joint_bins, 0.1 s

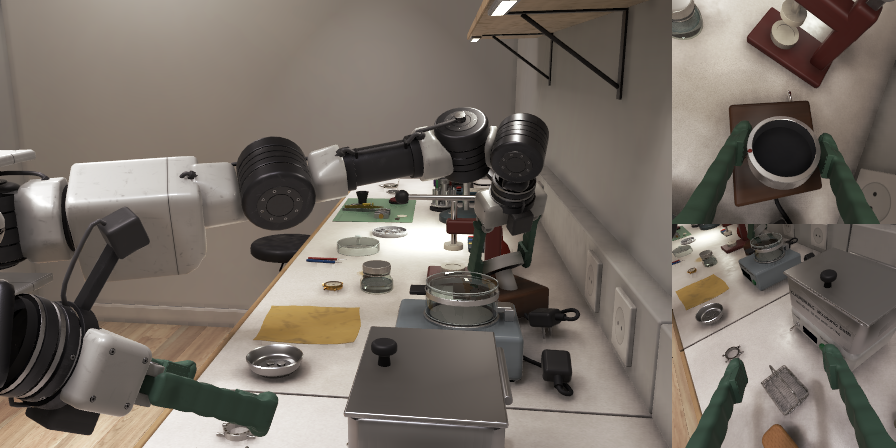R joints 117 30 -47 135 -78 -16 -55, 526 4 147, 41 74 -54, 88 -48 0, 85. L joints 129 21 -28 16 -31 -99 -55, 801 617 89, -4 55 -84, 92 36 19, 72. Torso joints 271. Camera 716 -479 410, -17 96 -23, 99 17 -2

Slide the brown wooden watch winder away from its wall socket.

128 128 128 128 128 128 128 175 128 127 129 127 129 126 129 129 128
